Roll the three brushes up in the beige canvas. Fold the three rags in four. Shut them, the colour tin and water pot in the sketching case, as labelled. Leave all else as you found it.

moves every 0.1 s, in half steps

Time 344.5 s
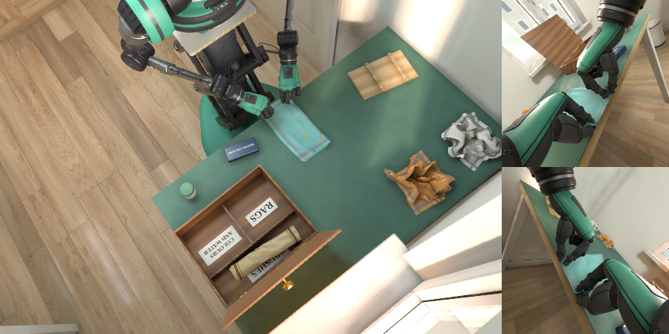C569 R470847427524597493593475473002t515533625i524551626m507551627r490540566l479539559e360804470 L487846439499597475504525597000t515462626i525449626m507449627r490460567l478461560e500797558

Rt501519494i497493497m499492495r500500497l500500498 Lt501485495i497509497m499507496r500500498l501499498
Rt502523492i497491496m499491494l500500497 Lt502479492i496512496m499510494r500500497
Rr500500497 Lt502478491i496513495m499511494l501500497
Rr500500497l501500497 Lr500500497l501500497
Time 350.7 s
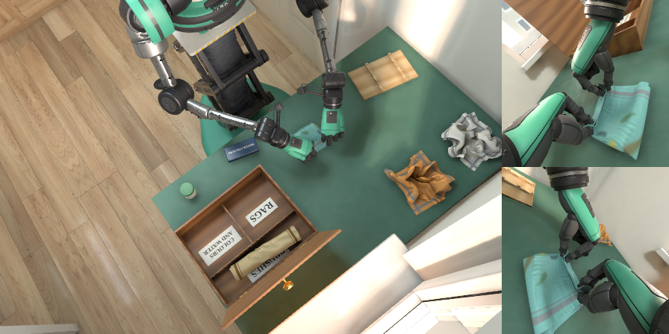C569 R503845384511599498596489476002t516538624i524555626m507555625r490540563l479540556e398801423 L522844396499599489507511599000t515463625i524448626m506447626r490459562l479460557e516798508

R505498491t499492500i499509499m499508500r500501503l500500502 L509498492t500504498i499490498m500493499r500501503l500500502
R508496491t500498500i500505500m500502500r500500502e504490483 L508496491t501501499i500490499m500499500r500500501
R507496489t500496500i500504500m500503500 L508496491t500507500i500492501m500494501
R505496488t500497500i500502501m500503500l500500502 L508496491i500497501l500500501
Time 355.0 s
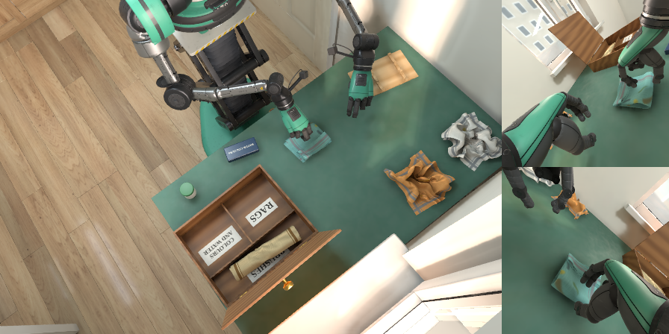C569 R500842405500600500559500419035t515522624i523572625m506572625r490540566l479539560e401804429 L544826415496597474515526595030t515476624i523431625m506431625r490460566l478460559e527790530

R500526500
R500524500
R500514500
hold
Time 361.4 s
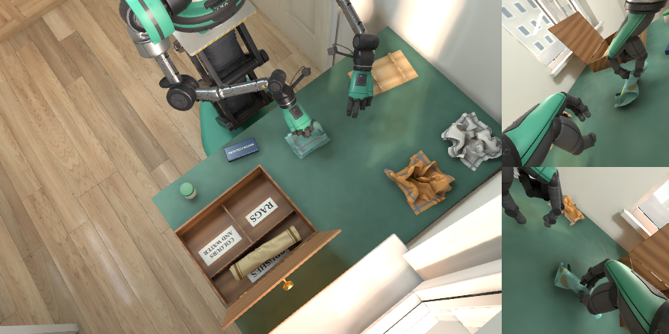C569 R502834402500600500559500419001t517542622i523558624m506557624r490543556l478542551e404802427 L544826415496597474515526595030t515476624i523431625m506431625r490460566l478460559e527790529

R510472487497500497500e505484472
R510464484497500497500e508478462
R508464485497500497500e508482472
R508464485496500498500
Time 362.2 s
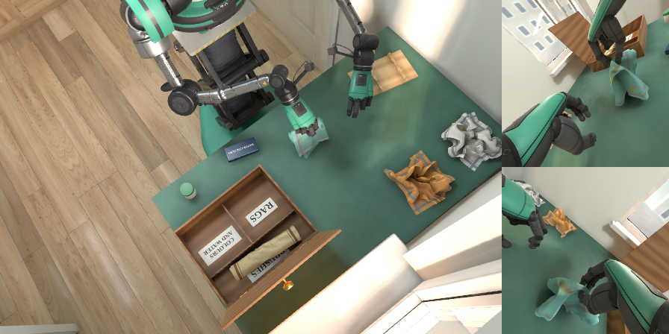C569 R506820397504600496559494419001t517542622i523558624m506557624r490543556l478542551e407797419 L544826415495597474515526595030t515476624i523431625m506431625r490460566l478460559e527790529

R507462489496500498500
R505460491497500497500e508482475
R505460491497500497500e505474465
R504460492496500498500e505476472
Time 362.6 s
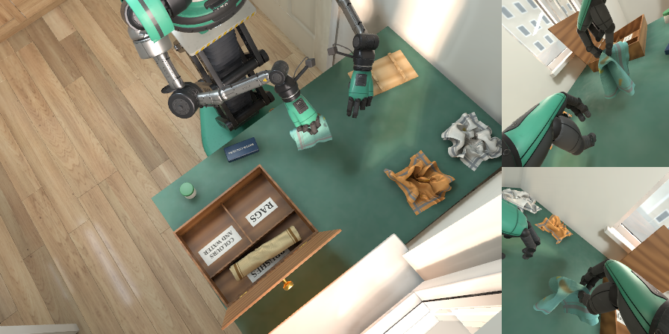C569 R507811394506600493558491419001t517542622i523558624m506557624r490543556l478542551e409793415 L544826415495597474515526595030t515476624i523431625m506431625r490460566l478460559e527790530

R504464492496500498500e506484485
R502478496
hold
R500498500
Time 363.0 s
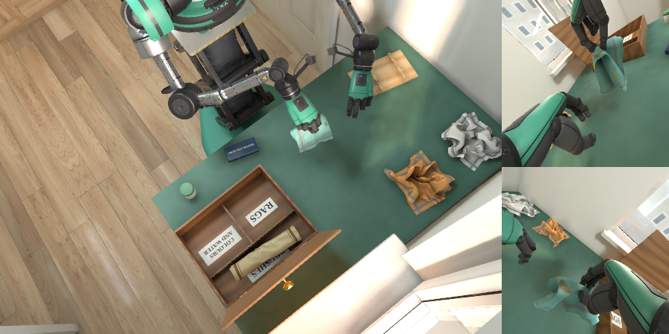C569 R508807393506599491558489420001t517542622i523558624m506557624r490543556l478542551e410791413 L544826415496597474515526595030t515476624i523431625m506431625r490460566l478460559e527790529

hold
hold
hold
hold
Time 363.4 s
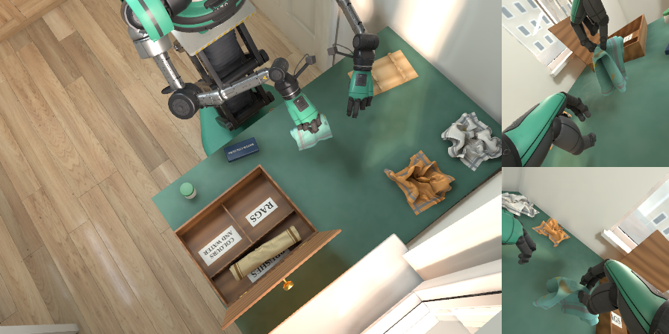C569 R508807393506599491558489420001t517542622i523558624m506557624r490543556l478542551e410791413 L544826415495597474515526595030t515476624i523431625m506431625r490460566l478460559e527790529

hold
hold
hold
hold
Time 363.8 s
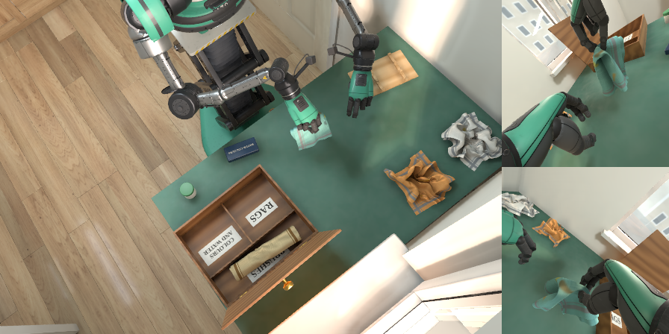C569 R508807393506599491558489420001t517542622i523558624m506557624r490543556l478542551e410791413 L544826415495597474515526595030t515476624i523431625m506431625r490460566l478460559e527790529

hold
hold
hold
hold
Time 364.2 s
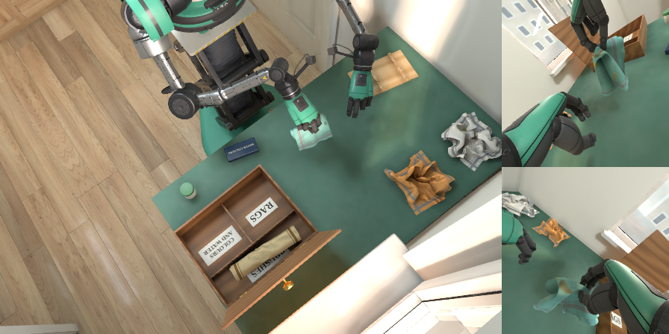C569 R508807393506599491558489420001t517542622i523558624m506557624r490543556l478542551e410791413 L544826415496597474515526595030t515476624i523431625m506431625r490460566l478460559e527790529

hold
hold
hold
hold
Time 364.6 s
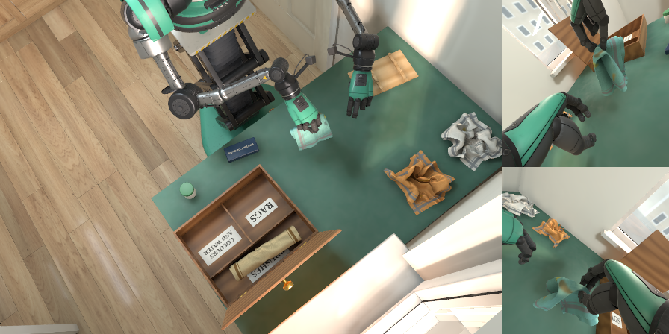C569 R508807393506599491558489420001t517542622i523558624m506557624r490543556l478542551e410791413 L544826415496597474515526595030t515476624i523431625m506431625r490460566l478460559e527790529

hold
hold
hold
hold
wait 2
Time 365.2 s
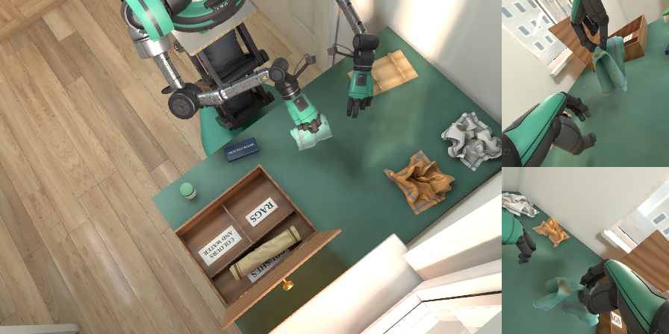C569 R508807393506599491558489420001t517542622i523558624m506557624r490543556l478542551e410791413 L544826415496597474515526595030t515476624i523431625m506431625r490460566l478460559e527790529

hold
hold
R477498504499500498500
R453498506497500497500
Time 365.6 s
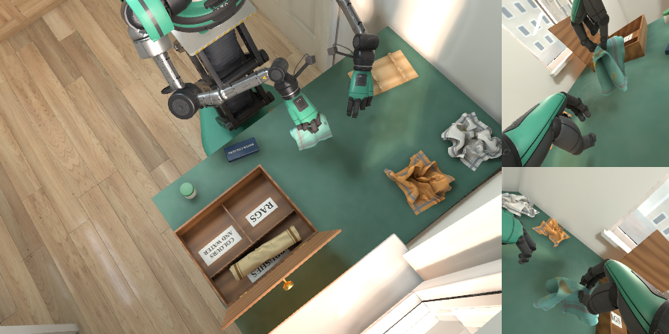C569 R506807394506599491558489420001t517542622i523558624m506557624r490543556l478542551e409792413 L544826415495597474515526595030t515476624i523431625m506431625r490460566l478460559e527790530

R440500506497500497500
R440500506496500498500
R441500505496500498500
R444500502496500498500
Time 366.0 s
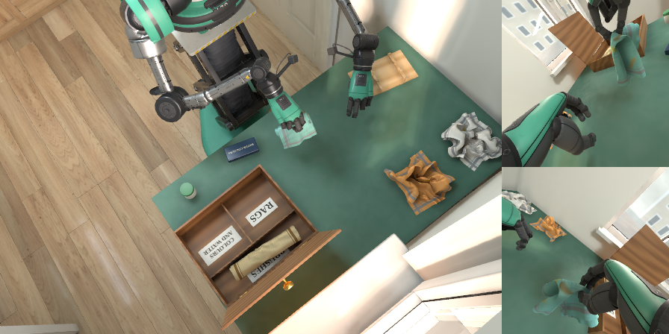C569 R494807395509599488558485420001t517542622i523558624m506557624r490543556l478542551e397795413 L543826415495597474515526595030t515476624i523431625m506431625r490460566l478460559e527790530

R445500499497500497500
R445500497497500497500
R445500494
R447502490497500500500
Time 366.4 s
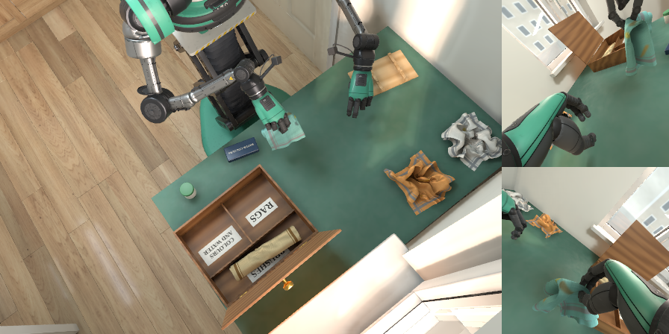C569 R483807394511598486558483420001t517542622i523558624m506557624r490543556l478542551e384796413 L544826415495597474515526595030t515476624i523431625m506431625r490460566l478460559e527790529

R449502486e444488492
R449502483
R449500480
R448502478
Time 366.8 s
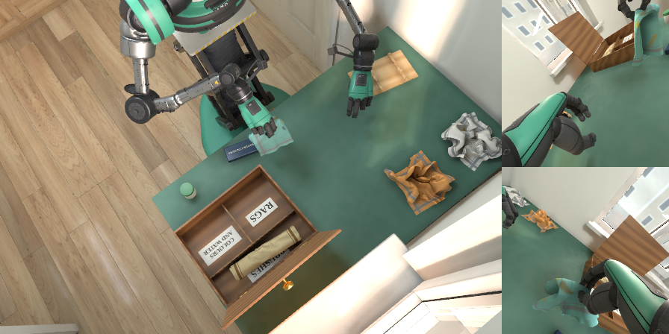C569 R472807391511598486558482421001t517542622i523558624m506557624r490543556l478542551e372793412 L544826415495597474515526595030t515476624i523431625m506431625r490460566l478460559e527790530

R448502476
R448502476501500502500
R447502474
R447502474
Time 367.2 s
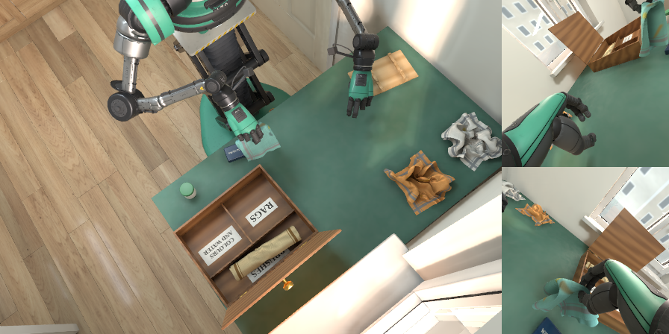C569 R462808386510598486558483420001t517542622i523558624m506557624r490543556l478542551e360788412 L544826415495597474515526595030t515476624i523431625m506431625r490460566l478460559e527790530

R447502474501500502500
R448502473
R450502469501500502500e445450497
R453502466503500503500
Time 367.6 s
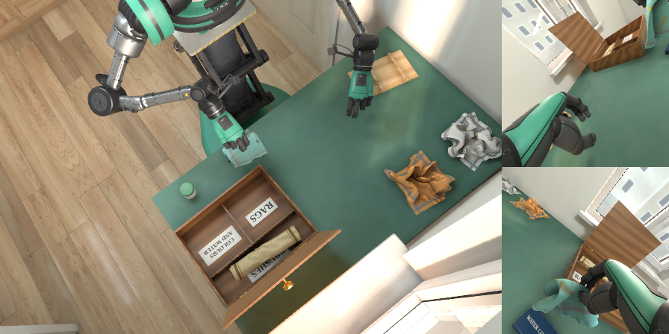C569 R451808380510599487558484420001t517542622i523558624m506557624r490543556l478542551e348779412 L544826415495597474515526595030t515476624i523431625m506431625r490460566l478460559e527790530

R459502464
R465502459503500503500
R476502452504500502500
R486504446504498502500
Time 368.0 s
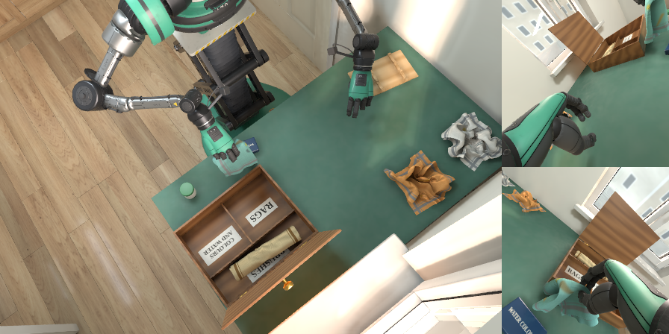C569 R444809372508599489559486420001t517542622i523558624m506557624r490543556l478542551e341771411 L544826415496597474515526595030t515476624i523431625m506431625r490460566l478460559e527791530

R498506444504498505500
R509506445504498505500
R522506448505498503500
R530506452504498502500
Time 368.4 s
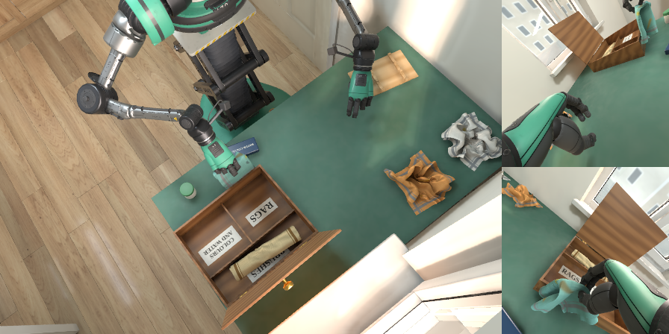C569 R445810360506600493560491421001t517542622i523558624m506557624r490543556l478542551e346773408 L544826415496597474515526595030t515476624i523431625m506431625r490460566l478460559e527791530

R534508456503498503500
R535512458504498505500
R535514458
R530516461504500502500
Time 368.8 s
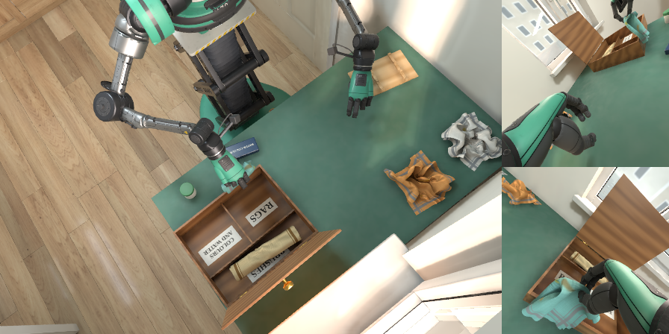C569 R452813351503600496561495421001t517542622i523558624m506557624r490543556l478542551e357779404 L544826415496597475515526595030t515476624i523431625m506431625r490460566l478460559e527791530

R518510475
hold
R500498500498500501500
hold
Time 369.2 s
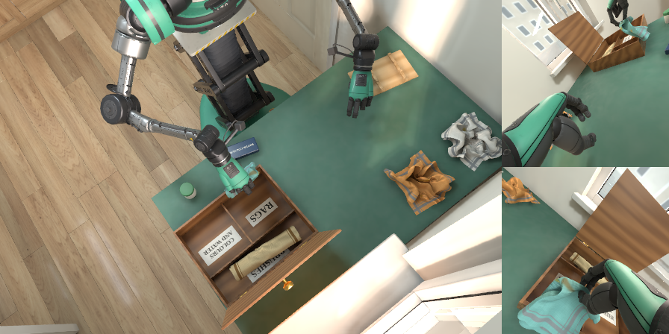C569 R454814348502600497561496421001t517542622i523558624m506557624r490543556l478542551e361780403 L544826415496597475515526595030t515476624i523431625m506431625r490460566l478460559e527791530

hold
R500500500
hold
R505506493
R511514483503500500500
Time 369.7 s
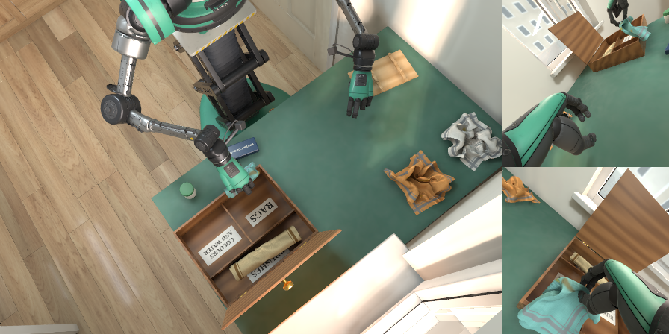C569 R454815348502600497562496421001t517542622i523558624m506557624r490543556l478542551e362780403 L544826415496597474515526595030t515476624i523431625m506431625r490460566l478460559e527791530

R516520476504500502500
R519522473
R518526475503500503500
R515526477503500503500
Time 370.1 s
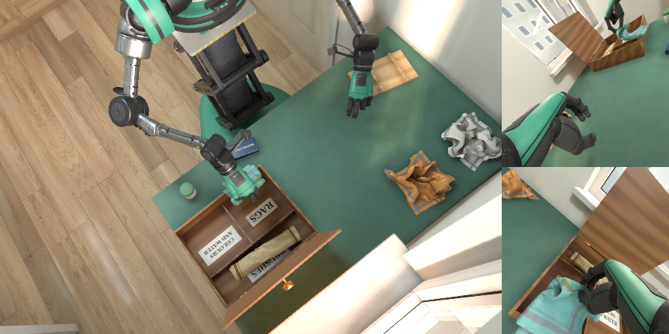C569 R458820343500600500562499421001t517542622i523558624m506557624r490543556l478542551e368781402 L544826415496597475515526595030t515476624i523431625m506431625r490460566l478460559e527791530

R515528480504500502500
R513530481504500502500
R511534483504500505500
R510534484504500505500
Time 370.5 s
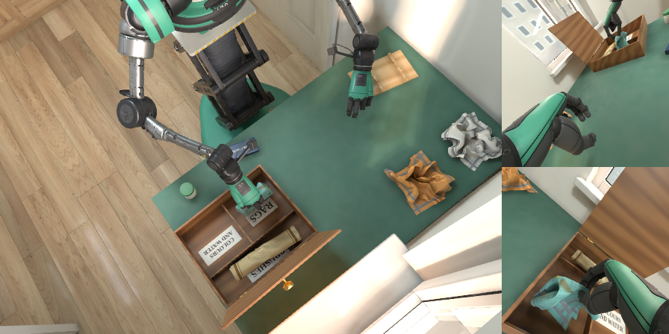C569 R461826339498600503562503421001t517542622i523558624m506557624r490543556l478542551e374783401 L544826415496597474515526595030t515476624i523431625m506431625r490460566l478460559e527791530

R510536487504500505500
R509536489505500503500
R508534488505500503500
R510534487504500505500
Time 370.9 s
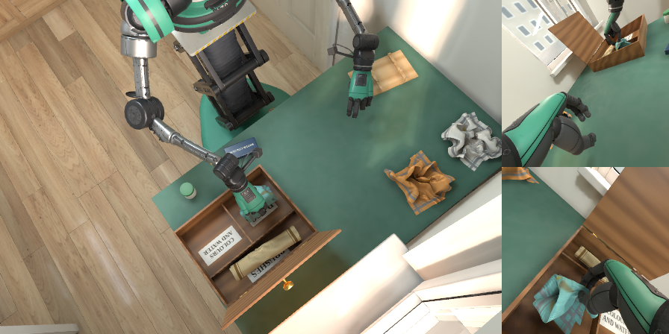C569 R462833337496600506562508422001t517542622i523558624m506557624r490543556l478542551e380783400 L544826415496597475515526595030t515476624i523431625m506431625r490460566l478460559e527791530

R513530481504500505500
R516528479504500505500t500510496
R518524475504500502500
R518520472504500502500
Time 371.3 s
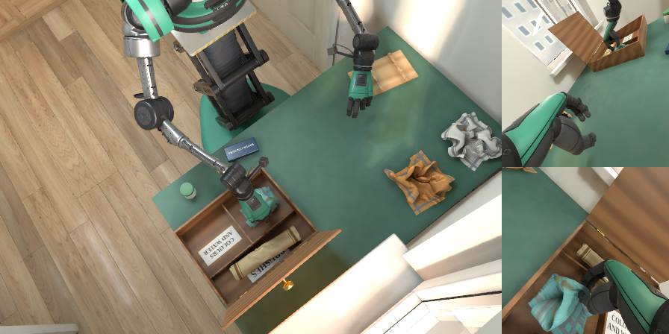C569 R465840332492599510561513422001t517542622i523558624m506557624r490543556l478542551e388783399 L544826415496597475515526595030t515476624i523431625m506431625r490460566l478460559e527791530

R520512468504500505500
R523506468504500505500
R518504477503500503500
R508502491i499494498
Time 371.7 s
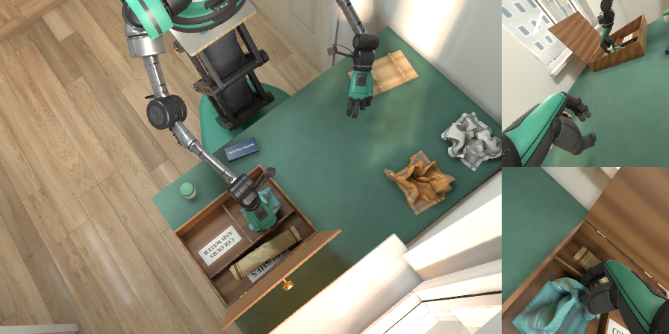C569 R469842327490599513561517423001t517542622i523558624m506557624r490543556l478542551e400778397 L544826415496597475515526595030t515476624i523431625m506431625r490460566l478460559e527791530

hold
R500498500
hold
hold
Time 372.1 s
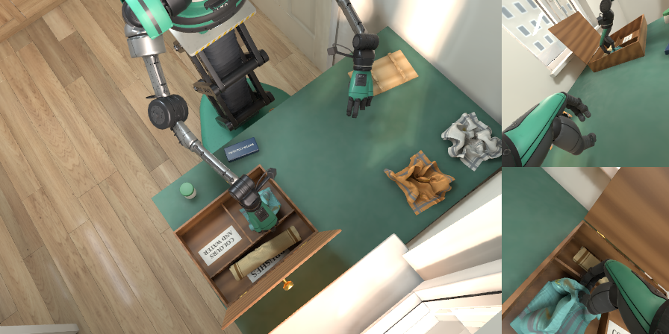C569 R469842326490599513561517423001t517542622i523558624m506557624r490543556l478542551e400778397 L543826415496597474515526595030t515476624i523431625m506431625r490460566l478460559e527791530

hold
R492482509499500498500m500495498
R486466517496500495500
R481456521493502495500
